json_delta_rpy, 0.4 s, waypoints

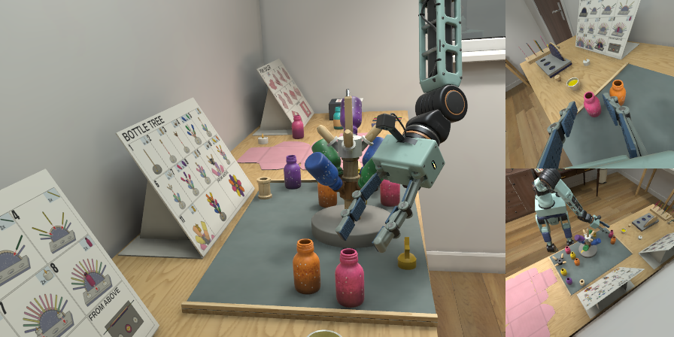R 353 497 116, 21 79 -57, 97 -26 0, 60. Base. Camera 58 1218 458, 55 -79 -28, -83 -55 -8

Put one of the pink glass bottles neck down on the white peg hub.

{"arm": {"position": {"x": 8.5, "y": 31.2, "z": -60.2}, "rotation": {"roll": 0.5, "pitch": -0.3, "yaw": 0.1}}}
